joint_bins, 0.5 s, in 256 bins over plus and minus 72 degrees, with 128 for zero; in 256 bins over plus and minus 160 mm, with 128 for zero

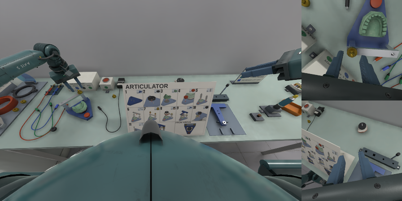R joints 96 99 -81 121 -68 61 -21, 408 -352 318, 53 46 -71, 65 -76 0, 30. L joints 78 59 -83 73 -95 86 -125, 519 430 128, 0 0 -100, -65 76 1, 36. Torso joints 460. Base. Head 0 52. Camera 104 0 541, 62 0 -79, 0 -100 0

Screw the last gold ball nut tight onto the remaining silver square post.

128 128 128 128 128 128 128 69 130 124 129 133 127 131 165 93 128 128 128 128 128 128
